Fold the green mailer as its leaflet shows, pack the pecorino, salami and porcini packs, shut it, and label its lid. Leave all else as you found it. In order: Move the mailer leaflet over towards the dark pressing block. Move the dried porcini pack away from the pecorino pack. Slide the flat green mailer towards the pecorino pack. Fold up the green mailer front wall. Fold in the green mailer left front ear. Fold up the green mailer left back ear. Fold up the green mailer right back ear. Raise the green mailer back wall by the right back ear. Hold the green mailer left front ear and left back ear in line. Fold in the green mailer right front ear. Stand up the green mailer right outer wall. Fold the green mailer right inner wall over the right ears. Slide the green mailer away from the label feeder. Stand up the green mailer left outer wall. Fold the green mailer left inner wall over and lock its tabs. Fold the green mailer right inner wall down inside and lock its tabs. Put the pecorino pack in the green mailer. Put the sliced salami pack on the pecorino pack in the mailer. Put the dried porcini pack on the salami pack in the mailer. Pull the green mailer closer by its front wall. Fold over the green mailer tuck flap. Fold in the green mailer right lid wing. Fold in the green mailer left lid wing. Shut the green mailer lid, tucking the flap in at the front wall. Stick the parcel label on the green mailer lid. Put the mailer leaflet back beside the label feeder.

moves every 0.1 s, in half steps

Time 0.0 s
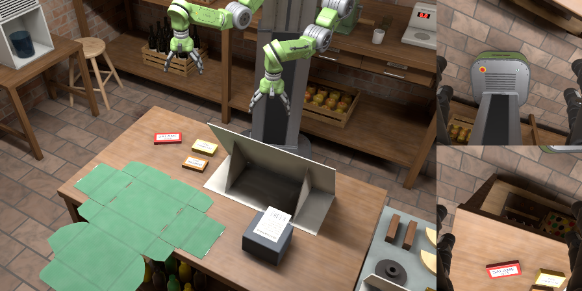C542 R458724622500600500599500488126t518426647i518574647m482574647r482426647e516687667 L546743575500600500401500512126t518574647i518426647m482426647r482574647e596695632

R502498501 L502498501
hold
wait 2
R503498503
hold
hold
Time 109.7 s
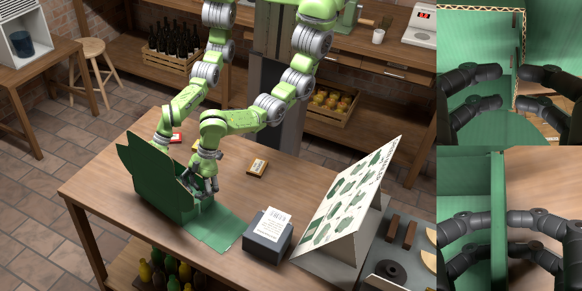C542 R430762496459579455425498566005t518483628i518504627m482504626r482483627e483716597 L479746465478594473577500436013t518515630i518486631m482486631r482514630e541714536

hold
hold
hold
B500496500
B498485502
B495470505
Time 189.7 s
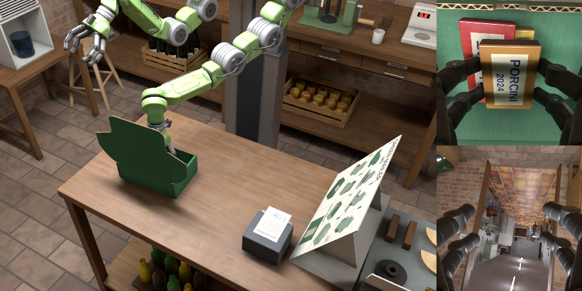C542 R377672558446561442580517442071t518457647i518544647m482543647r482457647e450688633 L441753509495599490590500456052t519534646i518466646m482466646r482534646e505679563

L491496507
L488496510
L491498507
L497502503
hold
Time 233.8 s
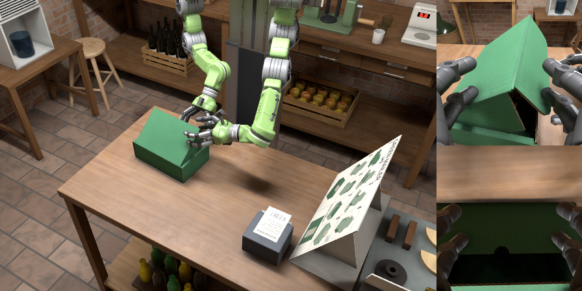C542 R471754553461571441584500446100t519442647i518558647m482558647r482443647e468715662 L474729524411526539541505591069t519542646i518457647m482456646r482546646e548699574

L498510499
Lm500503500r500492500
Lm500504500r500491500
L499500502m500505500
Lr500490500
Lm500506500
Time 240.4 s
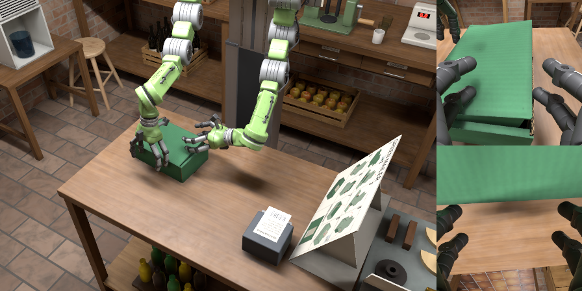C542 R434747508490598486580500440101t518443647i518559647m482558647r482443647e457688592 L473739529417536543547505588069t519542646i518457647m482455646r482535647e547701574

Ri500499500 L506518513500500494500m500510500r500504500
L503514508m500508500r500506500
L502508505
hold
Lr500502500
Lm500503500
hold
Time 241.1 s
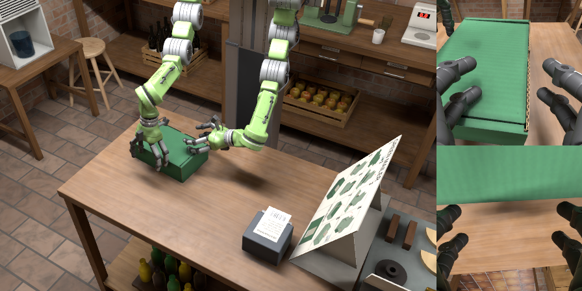C542 R434747508490598486580500440100t518442647i518558646m482558647r482443647e457688592 L473742530418537543547504588069t519542646i518457647m482460647r482541647e547701576

R498482499t500505500i500494500m500496500r500505500 L501494503t500494500i500505500m500507500r500494500
R496456494 L504480500t500489500i500511500m500512500r500488500
R489430506495498492500m500496500 L519464484493494497500t500488500i500512500m500512500r500488500
R484416537487494473500t500502500i500494500m500496500r500505500 L547460462478486496500t500488500i500512500m500512500r500488500
R476418568481492460500t500502500i500494500m500496500r500505500 L567464444465480495500t500490500i500512500m500505500r500494500
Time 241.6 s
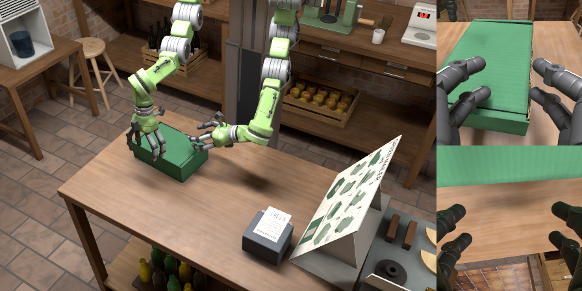C542 R432735510498598482581491441090t518447647i518552646m482554647r482448647e454687595 L478737525416542536543509590046t519530646i518468647m482472647r482530647e549700578

R471426587478490457500t500502500m500496500r500505500 L574472436462478494500t500496500i500506500m500505500r500495500
R469442597478490457500t500503500i500494500m500496500r500505500e455524573 L575480433461478491500t500496500i500505500m500502500r500495500e510498506
R468458599481490456500t500503500i500495500m500496500r500505500 L576486431461480489500t500494498i500510497m500512497r500488497e516502508
R474474578486492465500t500504500i500495500m500495500r500505500 L577488429462480487500t500499500i500502500m500501500r500498500e514506508
R487488540492496482500t500504500i500495500m500495500r500505500 L579490428462480487500t500495499i500509498m500508498r500492498
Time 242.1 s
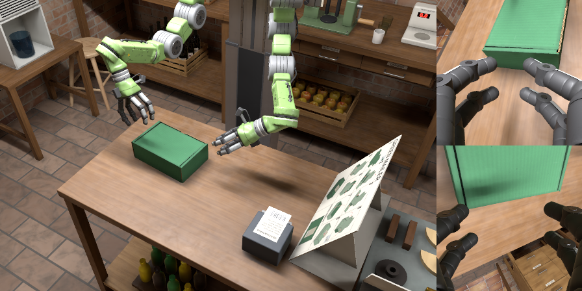C542 R426720532534587465574452453078t518450647i518544646m482548647r482455647e444692614 L499732507417555503528538588025t519521645i518480646m482482645r482519645e554701582

Rt500504500i500495500m500495500r500505500 L579492428463480486500t500502501i500497501m500495501r500504501
Rt500504500i500495500m500495500r500505500 L579494428461480485500m500496501r500503501
Rt500503500i500495500m500495500r500505500 L579494430462480483500
Rt500504500i500495500m500495500r500505500 L579494430462480481500
Rt500505500i500495500m500495500r500505500 L577494429463480479500
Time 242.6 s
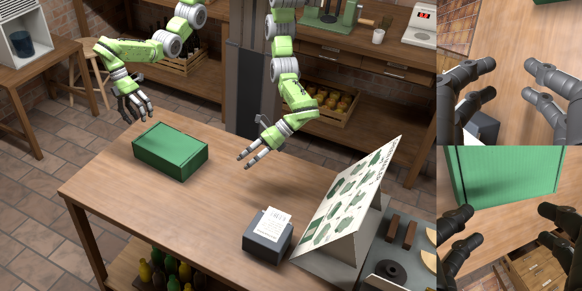C542 R425720533536586465573450454065t518456647i518537646m482541647r482462647e444692615 L520731487428562469521562575029t519523646i518478646m482478646r482523646e558702582

Rt500505500i500495500m500495500r500505500 L576496431464480477500
Rt500505500i500495500m500495500r500505500 L577498429464480476500
Rt500505500i500495500m500495500r500505500 L577502429466480476500
Rt500505500i500495500m500495500r500505500 L577506429466480476500
Rt500505500i500495500m500495500r500505500 L576514431467480474500
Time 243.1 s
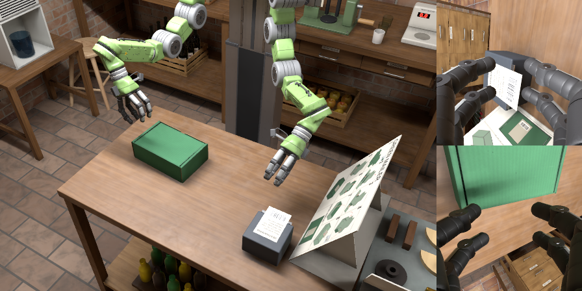C542 R425720533536586465573450454051t518464647i518531646m482534647r482468647e444692615 L541731467448560439524578557029t519523646i518478646m482477647r482523647e560705580

Rt500505500i500495500m500495500r500505500 L557512447474484477500
Rt500505500i500495500m500495500r500505500 L527504474485490488500
Rt500505500i500495500m500495500r500505500 L508500495495496496500
Rt500505500i500495500m500494500r500505500
Rt500505500i500495500m500494500r500505500
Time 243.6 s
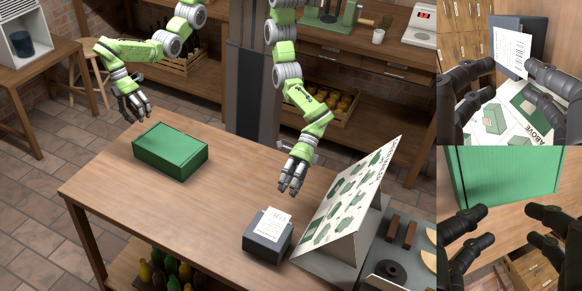C542 R425720533536586465573450454036t518471647i518523646m482527647r482475647e444692615 L549733459459558429529582550029t519523646i518478646m482477647r482523647e560706579

Rt500505500i500495500m500494500r500505500
Rt500505500i500495500m500494500r500505500
Rt500505500i500495500m500494500r500505500
Rt500505500i500495500m500494500r500505500
Rt500505500i500495500m500494500r500505500
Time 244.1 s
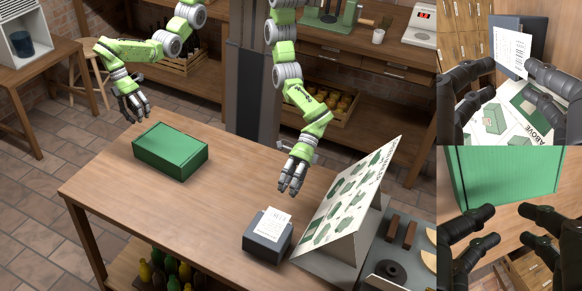C542 R425720533536586465573450454022t518479647i518517646m482519647r482482647e444692615 L549733459459558429529582550029t519523646i518478646m482477647r482523647e560706579

Rt500505500i500495500m500494500r500505500 L499498504
Rt500505500i500495500m500494500r500505500
Rt500505500i500495500m500494500r500505500 L499498502
Rt500505500i500495500m500494500r500505500
Rt500505500i500495500m500494500r500505500
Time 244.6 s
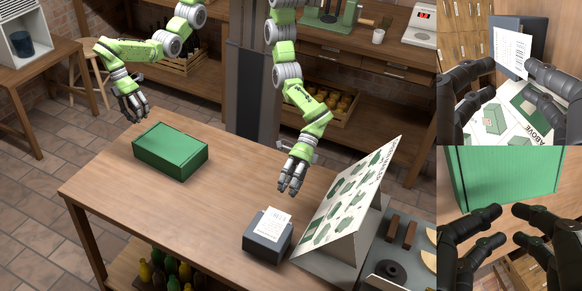C542 R425720533536586465573450454007t518486647i518510647m482511647r482489647e444692615 L549733459459558429529582550029t519523646i518478646m482477647r482523647e560706579

Rt500505500i500495500m500494500r500506500
Rt500505500i500496500r500505500
Rt500505500i500497500 L497516501489500506500
Rt500505500m500497499 L491556496467502519500
Rt500508496i500487494m500486493r500514493 L490582492452500529500
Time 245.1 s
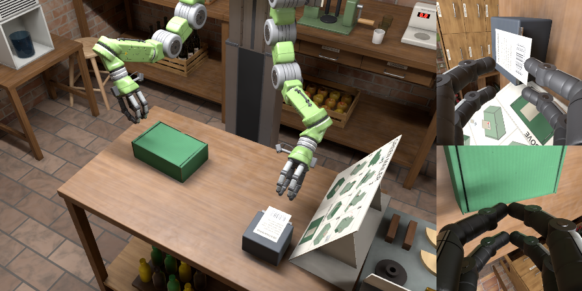C542 R425720533536586465573450454000t518493647i518506647m482507648r482493648e444692615 L548737458455547424524588541029t519523646i518478646m482477647r482523647e560709582

Rt500508496 L492570482458498525500
Rt500503498i500493497m500493497r500507497 L489546472470496516500
Rm500493497r500507497 L484522470482498508500
Rm500494497r500506497 L483510476492500505500
L490500488
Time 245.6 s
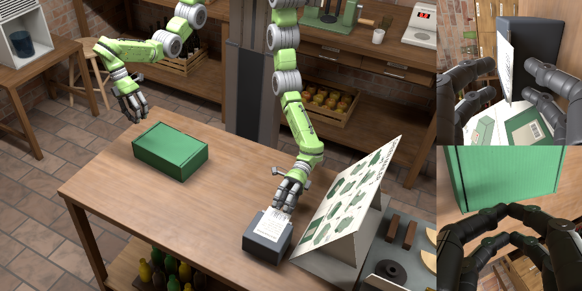C542 R425720533536586465573450454000t518493647i518505647m482506647r482494647e444692615 L545748452451522415511598519029t519523646i518478646m482477647r482523647e560713577

Rr500506497
Rt500503498i500495497
hold
Rm500494497 Lt500497500i500504500m500504500r500496500
Ri500495498 Lt500496500i500505500m500505500r500495500
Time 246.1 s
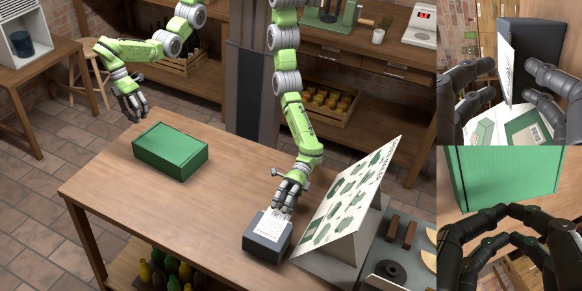C542 R425720533536586465573450454000t518492646i518505646m482506647r482494647e444692615 L544748451451521415510598518029t519523646i518478646m482478647r482523647e560713577

Rm500495497r500505497 Lm500505500r500495500
Rt500503499 L499498502t500496500i500505500m500505500r500495500
Ri500495498 Lt500496500i500505500m500505500r500495500
Rm500495498r500505498 Lt500496500i500505500m500505500r500495500
Ri500496498 Lt500496500i500505500m500505500r500495500
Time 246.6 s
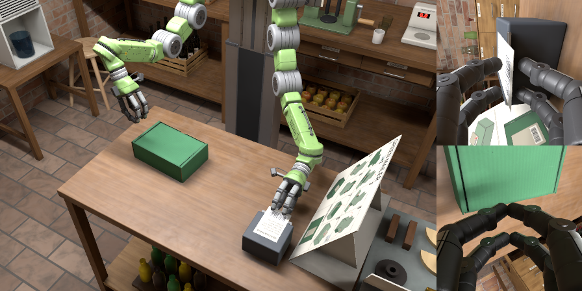C542 R425720533536586465573450454000t518492646i518505646m482506646r482494646e444692615 L544748451451521415510598518015t519516646i518485647m482485647r482515647e560713577

Lt500496500i500505500m500505500r500495500
Lt500496500i500505500m500505500r500495500
Lt500496500i500505500m500505500r500495500
Lt500496500i500505500m500505500r500495500
Rt500502498r500504498 Lt500496500i500505500m500505500r500495500
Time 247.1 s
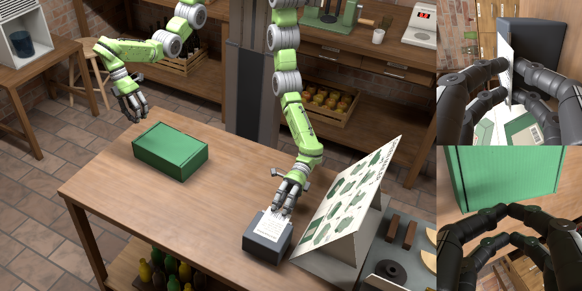C542 R425720533536586465573450454000t518492646i518505646m482506646r482494646e444692615 L544748451451521415510598518002t519510646i518492647m482492647r482508647e560713577

Rm500496498 Lt500496501m500504500r500496500
Lt500496501i500501500m500501500
Lt500499499i500504498m500504498r500496498
Rt500503499 Lt500496497i500511495m500511495r500490495
Lt500492495i500517492m500517492r500485492
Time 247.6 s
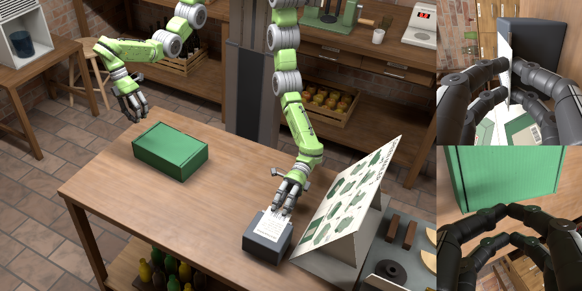C542 R425720533536586465573450454000t518492646i518505646m482506646r482494646e444692615 L544748451451521415510598518000t519508647i518493647m482493647r482507647e560713577

Lt500489495i500518491m500519491r500482491
L500494504m500518491
R502498505 L503482510i500516492m500517491
R503498508 L506468513
L509448516501500498500
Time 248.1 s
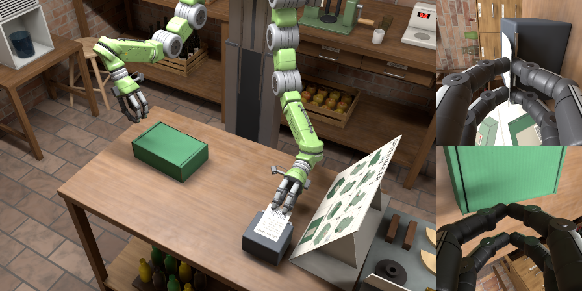C542 R425720533536586465573450454000t518492646i518505646m482506646r482494646e444693616 L544746451451521415510598518000t519506646i518495647m482495647r482506647e560713579

Rt500502499 L506434513503500497500
L503430508
L490436505503500499500
L455444500503500499500
L423456505503502499500
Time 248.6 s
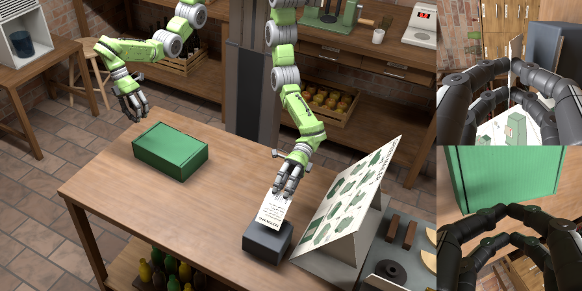C542 R426720534536586465573450454000t518492646i518505646m482506646r482494646e444693616 L541729453452524416512597521000t519506646i518495647m482495647r482506647e559711582

Rr500503498 L407468531501502498500
L403480557501502498500
Rm500497498 L405484573501504498500
L410486577503504499500
L412492578
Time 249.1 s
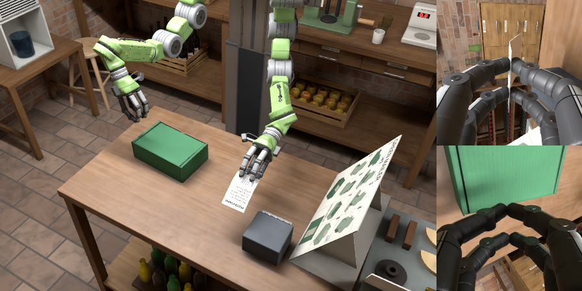C542 R426720534536586465573450454000t518492646i518505646m482506646r482493646e444693616 L516723467451527417514596523000t519506646i518495647m482495647r482506647e555711595

L414494578502504501500
L415496581501504498500
Rt500499501i500502501m500503501r500497501 L417496582501504498500
Rt500500501m500502501r500498501 L418496584
L419498587503504499500
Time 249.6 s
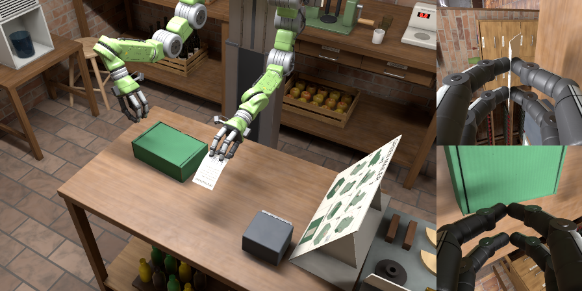C542 R426720534537586465573450454000t518491647i518506647m482508646r482492646e444693616 L493723488449529419516596524000t519506646i518495647m482495647r482506647e558708609

Rt500503500m500500501r500500501 L421498588
Rt500500499i500499499m500502499r500498499 L423498588503502499500
Rt500504497i500492496m500494497r500506497 L425500589503502499500
Rt500508496i500485493m500487494r500513494 L427500590502504501500
Rt500511495i500483492m500485493r500515493 L428502592502504501500
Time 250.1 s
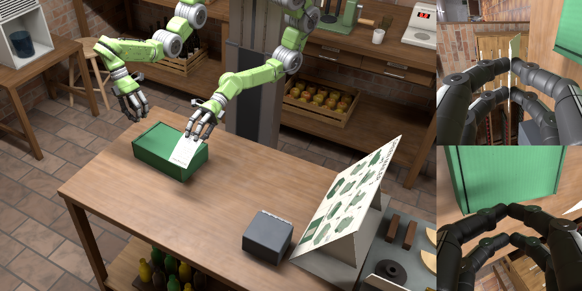C542 R426720534536586465573450454000t518492645i518504646m482506645r482494645e444693616 L472723511448531421518595526000t519506646i518495647m482495647r482506647e565707610

Rt500506498i500491496m500493497r500507497 L432504594503502499500
Rt500501500i500497499m500499500r500501500 L435504597503502499500
Rt500501499i500498499 L441506602503504499500
Rr500501500 L455512605503504499500
L468512595
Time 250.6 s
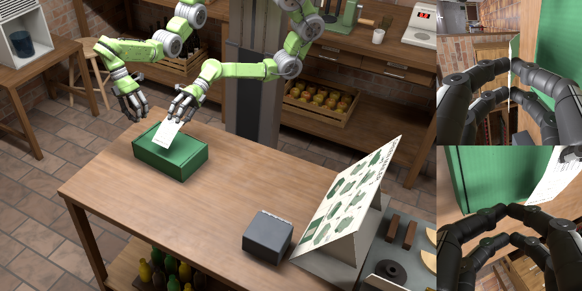C542 R425720534536586465573450454000t518492646i518505646m482507646r482493646e444693616 L456724538447533422519594527000t519506646i518495647m482495647r482506647e564709605

L485508556
Rm500498499r500502499
hold
hold
L502500501
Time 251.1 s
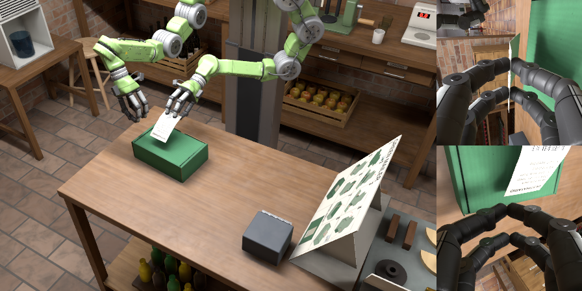C542 R426720534537586465573450454000t518492646i518505646m482507646r482493646e444693616 L453725544446533422519594527000t519506646i518495647m482495647r482506647e563710604

hold
L502500501
R503498503m500497499
Rr500503499
L502500501
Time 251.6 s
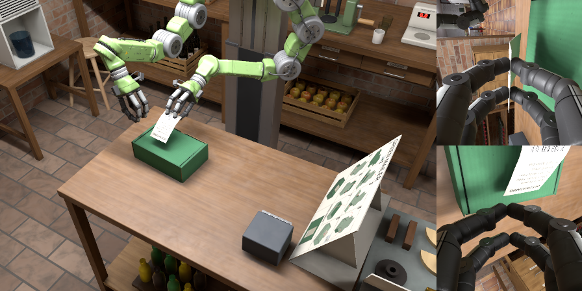C542 R426720534537586465573450454000t518492646i518505646m482507645r482493646e444693616 L453726544446534423519594527000t519506646i518495647m482495647r482506647e563710604

R502498501
hold
L492512486497502503500
L480532469493502508500
L484538475491500507500
L499532497
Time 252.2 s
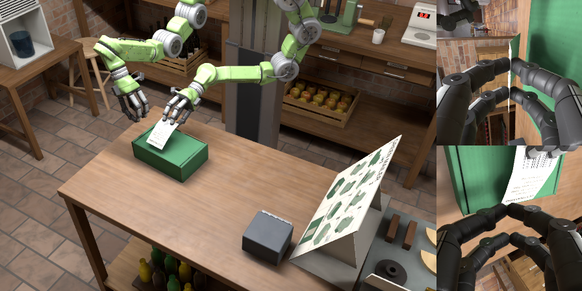C542 R426720534536586465573450454000t518492646i518505646m482507646r482493646e444693616 L451731540445528421516596523000t519506646i518495647m482495647r482506647e561712604

R522506487 L510526512503502499500
R552516466 L512522513506502496500
R563530458502500501500 L511520511512500492500
R560542461 L508516507518498488500
R542556475 L503512503523500485500
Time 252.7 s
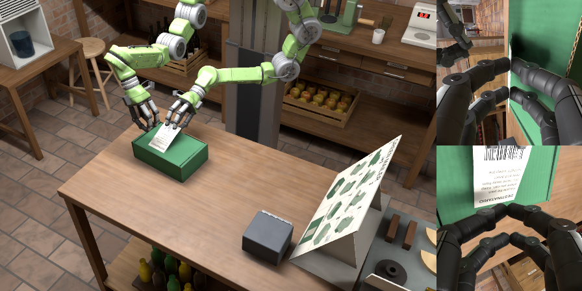C542 R437727526536587466574451454000t518492646i518505646m482507646r482493646e449695613 L453737542447537424521593531000t519506646i518495647m482495647r482506647e562711604

R520570493m500496499 L500512504524500483500
R507572503r500504499 L500508504516500487500
R502564505i500496499
R502554505
R503546503 L503498503
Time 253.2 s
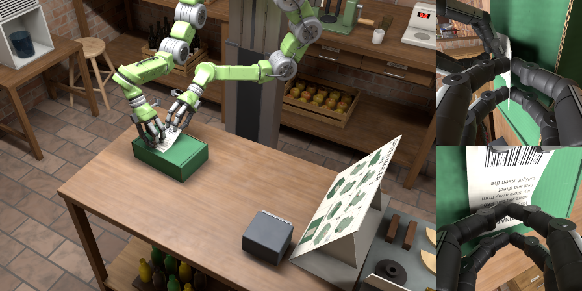C542 R440744525537586465573450454000t519494644i518505646m482506646r482493646e451701615 L453740543450550429529586541000t519506646i518495647m482495647r482506647e559710603

R503534503t500501500
Rt500502500i500488494m500490495r500509496
Rt499504499i500481490m500483492r500512494 L502498501
Rt499501501i500484493m500487494r500508497
Rt499498502i500488496m500492497r500503499 Lt500491495i500515492m500515493r500485493
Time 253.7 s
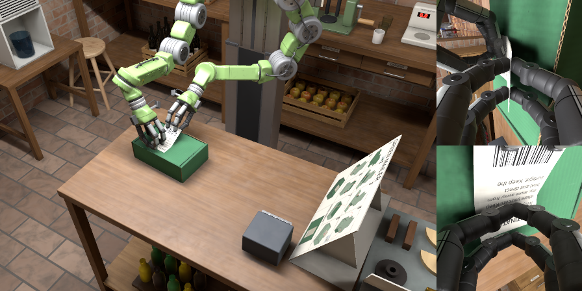C542 R439745525537586465573450454000t519499642i518509647m482507646r482497644e451701615 L453740543450550429529586541000t519506646i518495647m482495647r482506647e559710603

Lt500496498i500507497m500507497r500493497
Rt500498502 Lt500501500i500499500m500499500r500501500
hold
Lt500502500i500498500m500498500r500502500
Lt500502500i500498500m500498500r500502500
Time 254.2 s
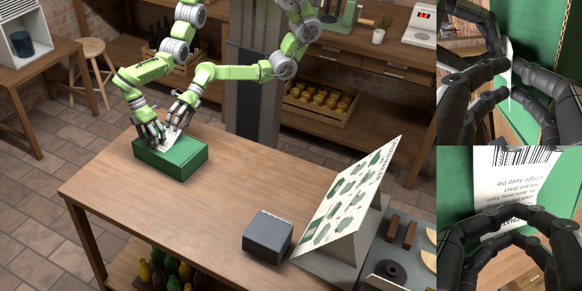C542 R439745525537586465573450454000t519499642i518509647m482508647r482497644e451701615 L453740543450550429529586541000t519508646i518493647m482493647r482508647e559710603

Lt500504500i500496500m500496500r500504500
Lt500510500i500490500m500490500r500510499
Lt500515500i500487500m500487500r500515499
Lt500515499r500514498
Lt500511499r500510498
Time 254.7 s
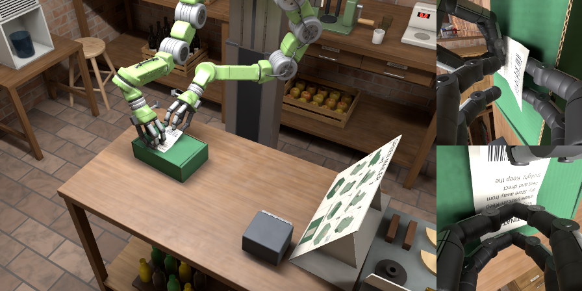C542 R439745525537586465573450454000t519499642i518509647m482508647r482497644e451701615 L453740543450550429529587541026t519524647i518482647m482482647r482522647e559710603

hold
Lt500498499i500506498m500506498r500498498
Lt500484496i500521492m500521492r500482494
Lt500473491i500534483m500535483r500466486
L503500503502500501500t500470487i500537477m500537477r500460479
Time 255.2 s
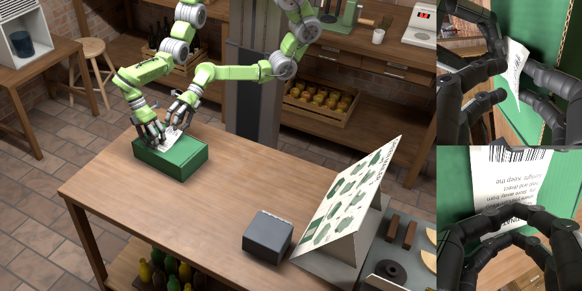C542 R439745525537586465573450454000t519499642i518509647m482508647r482497644e451701615 L453740542450550429529587541002t518515643i518496640m482496641r482512643e559710603

Lt500485493i500519489m500519489r500476487
L506496507t500490497i500511496m500512495r500482493
L510494512t500497501i500504501m500505500r500491498
L513494516t500501501i500499502m500500501r500496499
L514494518t500503501i500497502m500498501r500499500
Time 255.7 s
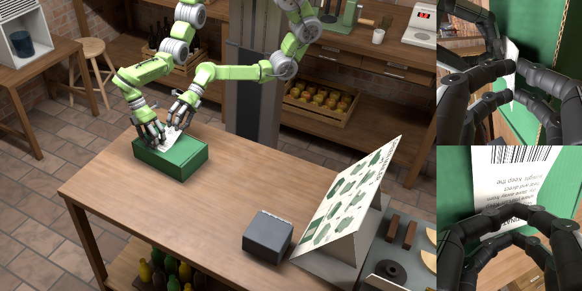C542 R439745525537586465573450454000t519499642i518509647m482508647r482497644e451701615 L453740543450550429528586541000t519512645i518499642m482498642r482511645e560710604

L519492524t500503500i500494503m500495502r500500499
L521490529t500503500i500492503m500493503r500502500
L524490533t500503500i500493503m500493503r500503500
L527490536i500494502m500495502r500502499
L521492529t500501500m500496501r500501499
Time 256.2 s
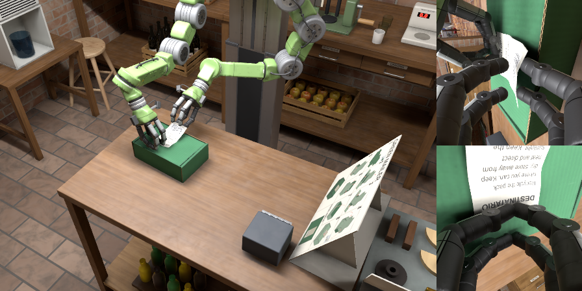C542 R440745525537586465573449454000t519499642i518510647m482508647r482497644e451701615 L458738550450550429529587541012t518519646i518491645m482491645r482517647e566709604

L512494518i500497501m500497501
Rt500499502i500486495m500491496r500504499 Lt500501500
R505522504502500501500 Lr500501500
Li500499500m500499500r500502500
Li500499500
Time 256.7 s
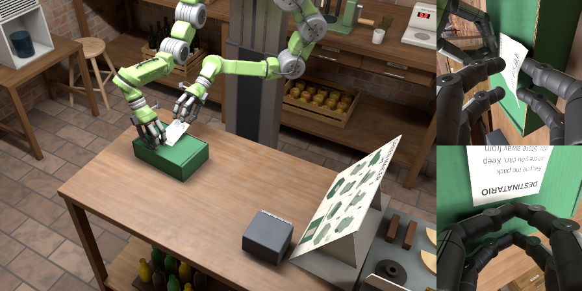C542 R439745525537586464573449454000t519500642i518510648m482509647r482498644e451701615 L459737552450550429529586541015t518519646i518488646m482488646r482517646e567709604

R505522504
L499502497i500499500
L500502496
hold
hold
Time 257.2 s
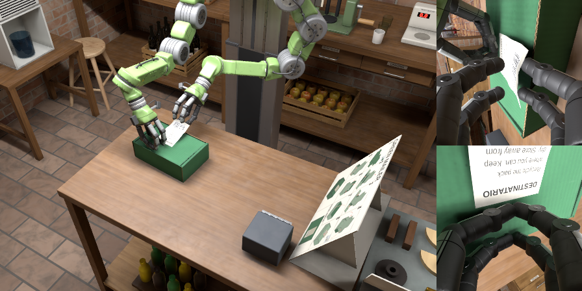C542 R439745525537586464573449454000t519500642i518510648m482509647r482498644e451701615 L459738552450550429529586541016t518520646i518487646m482488646r482518646e567709604

R505504504t500498502r500502499
R502488505503500503500t500489505i500496499m500500499r500493503 Lt500497499i500504499m500504499r500495499
R488468510508502507500t500465509i500526504m500528505r500466508 Lt500494498i500509497m500508497r499491497
R471454519514502514500t500443506i500555501m500556502r500442504 Lt500494498m500508497
R462452526518502515500t500446501i500559498m500559499r500441499 Lt500495499i500507498m500507498
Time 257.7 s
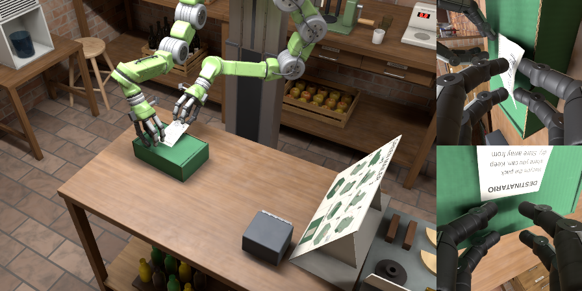C542 R436740527532589469575456451041t519471651i518528652m482530652r482471652e451698614 L459738551450550430529586542005t518515645i518493644m482493644r482511644e567709604

R460460532518502515500t499452493 Lt500496499i500504499r499497500
R457468535518502515500 Li500503499
R455474538520500516500t500490497m500506498e491482490 Lt500498500i500503499m500504499r499497500
R457476539520500516500t500501500i500503499e490484492 Lt500498500r499496499
R459476540518502515500e490486494 L500496500m500505498r499496499
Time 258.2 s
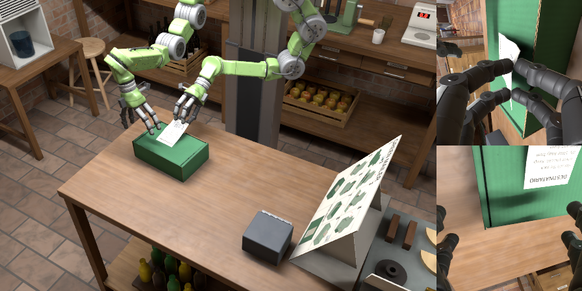C542 R425732536520596483579474444126t518425645i518569647m482569647r482431647e448693611 L459738551450550429529586541000t518512644i518497643m482496644r482510644e567709604

R459478540518502515500t500504501e493480497 L497480497494502504500t500498500i500503499r499495499e498500499
R461482539516502515500e494476498 L493464491489502506500i500504499m500505498r499495499e502504501
R477488526512500509500 L491458486488502508500r499495499e496504500
L486462480488502510500t500498499m500506498r499496499e493502502
R502500501 L482468474488500510500r499496499e487504501
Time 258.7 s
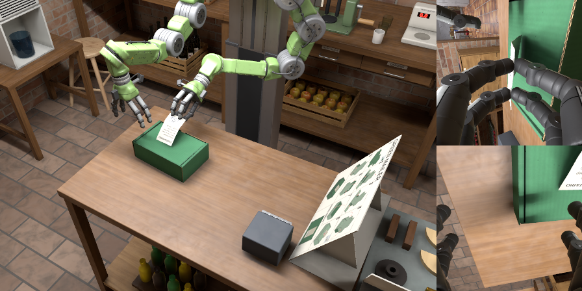C542 R416728544509599495580489441124t518430647i518570647m482570647r482430647e447689611 L457730549447543427525590535000t518511645i518497644m482496644r482509645e567709604

L480476473488500508500r499496498e485504501
L488486482492500505500m500506497r499496498
Lr499496498
R501498503 Lr499496498
Lr499495498
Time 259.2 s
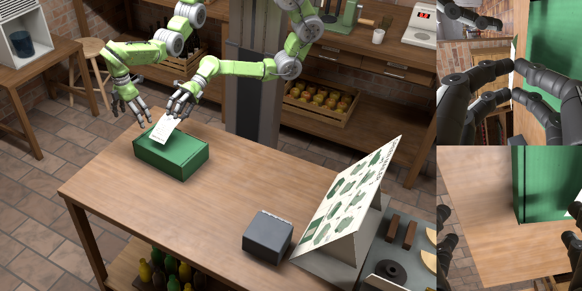C542 R416728544509599495580490441124t518430647i518570647m482570647r482430647e447689611 L454726544445535424520594528000t519511645i518497644m482496644r482510645e564709604

Lr499495498
hold
L501500503
L502498505
Lr499496499
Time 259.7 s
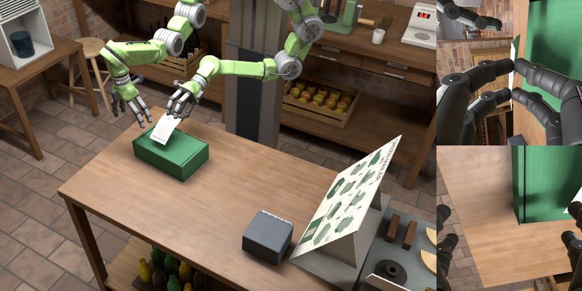C542 R416728544509599495580490441124t518430647i518570647m482570647r482430647e447689611 L454726544445535424520594528000t519511645i518497644m482496644r482510645e564709604

Lr499496499
Lr499496499
Lr499495499
L494510493497502503500m500506497r499495499
L483528478491502507500t500498500r499496499
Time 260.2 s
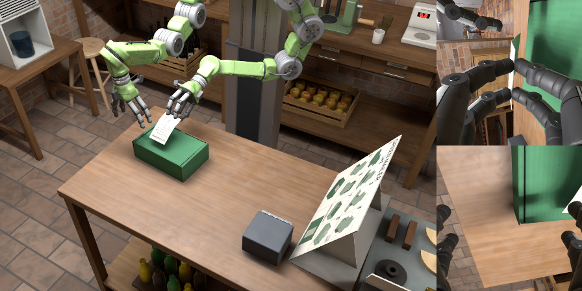C542 R416728544509599495580490441124t518430647i518570647m482570647r482430647e447689611 L453727544444534424520594528000t519511645i518497644m482496644r482510645e564710604

L486536480488500508500r499496498
L499532497r499496498
R517504494 L508528512500500500500r499496498
R548514480 L511522515505500498500r499496498
R561530474 L511520511509500493500r499496499
